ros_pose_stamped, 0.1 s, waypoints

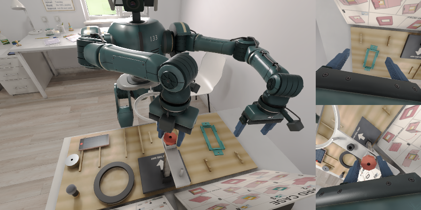R 577 9 305, 0 0 -100, 66 75 0, 47. L 566 328 223, -1 0 -100, -14 -99 0, 96. Base. Camera 815 -89 659, -72 18 -67, 23 97 1
right_pose: {position: {x: 0.5772, y: 0.0094, z: 0.3046}, orientation: {x: 0.354, y: 0.935, z: -0.001, w: 0.002}}
right_gripper: {position: 0.0470}
left_pose: {position: {x: 0.5663, y: 0.3279, z: 0.2232}, orientation: {x: -0.997, y: 0.071, z: 0.004, w: 0.001}}
left_gripper: {position: 0.0962}
base: {forward: 0.0000, left: 0.0000, turn_left: 0.000}

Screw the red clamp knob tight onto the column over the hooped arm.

right_pose: {position: {x: 0.5775, y: 0.0094, z: 0.3044}, orientation: {x: -0.010, y: 1.000, z: 0.000, w: 0.002}}
left_pose: {position: {x: 0.5659, y: 0.3276, z: 0.2230}, orientation: {x: -0.998, y: 0.068, z: 0.006, w: 0.001}}
base: {forward: 0.0006, left: 0.0004, turn_left: -0.001}
